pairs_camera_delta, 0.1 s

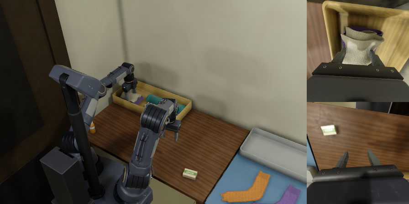R 86 188 1686, 5 78 63, -91 -22 34, 60. L -151 -46 2176, 6 76 64, 57 -55 61, 74. Base. Camera 1376, -5 -78 -63

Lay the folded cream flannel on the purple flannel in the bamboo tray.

R: position x=+0 y=+0 z=+0 | L: position x=+0 y=-3 z=-3 rotation rx=+0.1 ry=+0.0 rz=+0.0 | base forward=+0 left=+0 turn_left=+0.0
